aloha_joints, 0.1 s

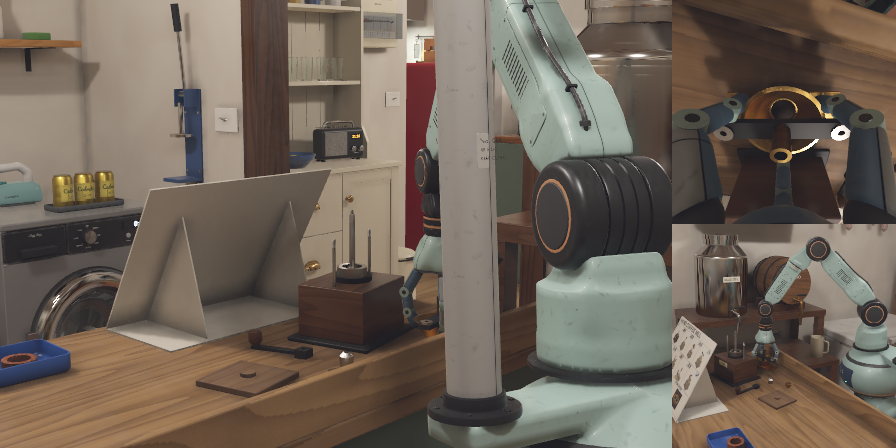R joints 13 34 109 2 32 -106, 461 -107 45, 1 -1 -100, -3 100 -1, 77, tips 0 -51 146, 39 21 146, -39 21 146. Torso joints 312. Base. Camera -766 710 457, 88 -45 -17, -46 -89 -1
[0.222, 0.594, 1.897, 0.028, 0.559, -1.847, 0.54, 0.000, -0.051, 0.146, 0.039, 0.021, 0.146, -0.039, 0.021, 0.146, 0.312, 0.000, 0.000, 0.000]

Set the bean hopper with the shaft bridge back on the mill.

[0.221, 0.584, 1.896, 0.027, 0.570, -1.845, 0.44, 0.000, -0.045, 0.146, 0.026, 0.015, 0.144, -0.028, 0.017, 0.144, 0.312, 0.000, 0.000, 0.000]
